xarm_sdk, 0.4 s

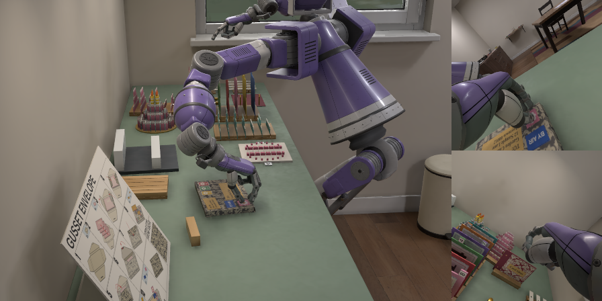R 542 -80 271, 25 24 -94, 68 64 35, 0, tips 33 78 94, 28 110 121, 5 40 64, -10 38 59. L -89 622 34, -12 -13 -99, 63 75 -17, 10, tips 14 -35 124, 23 -60 125, 6 -59 125, -10 -40 66. Base. Camera -923 1726 730, 59 -72 -37, -78 -63 -1
right.set_servo_cartesian([541.6, -80.2, 271.2, 159.7, -0.1, 133.2])
right.set_gripper_position(0)
right.move_thumb(33.1, 78.2, 94.4)
right.move_index(28.3, 109.7, 121.1)
right.move_middle(5.2, 39.7, 64.3)
right.move_ring(-9.7, 38.0, 59.0)
left.set_servo_cartesian([-89.0, 621.7, 34.3, -170.1, -0.4, 139.9])
left.set_gripper_position(84)
left.move_thumb(14.0, -34.8, 124.3)
left.move_index(23.5, -59.6, 125.0)
left.move_middle(6.4, -59.0, 124.9)
left.move_ring(-9.6, -40.1, 66.0)
base.move(0.0, 0.0, 0.0)

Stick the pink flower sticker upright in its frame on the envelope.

right.set_servo_cartesian([541.2, -79.8, 271.6, 159.8, 0.0, 133.2])
right.move_thumb(33.0, 78.4, 95.0)
right.move_index(28.3, 109.2, 121.6)
right.move_middle(5.2, 39.7, 64.2)
right.move_ring(-9.7, 38.0, 59.1)
left.set_servo_cartesian([-89.3, 619.8, 37.3, -170.4, 0.1, 140.4])
left.set_gripper_position(115)
left.move_thumb(16.0, -31.8, 124.3)
left.move_index(23.5, -62.6, 124.9)
left.move_middle(6.5, -62.0, 124.9)
left.move_ring(-9.6, -40.0, 65.3)
base.move(0.1, 0.0, 0.0)
